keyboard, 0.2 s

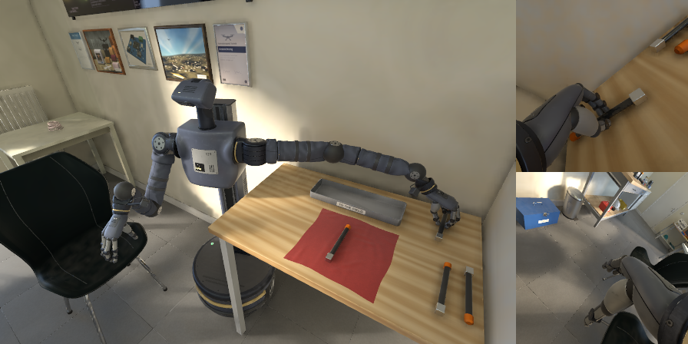R -561 740 702, 0 100 0, -31 0 -95, 96, tips 15 -12 123, 21 106 124, 4 106 125, -13 107 122, -28 104 102. L 664 715 736, 15 98 -12, -77 19 62, 11, tips 15 -32 125, 24 -59 126, 6 -59 126, -10 -40 65, -21 -39 59. Base. Camera 734, -3 52 85, 100 6 0

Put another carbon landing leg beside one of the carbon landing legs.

L> a1 r1 x11 thumb 1 -6 -3 index 0 3 -1 middle -1 2 -1 ring 0 0 -1 little 0 0 -1
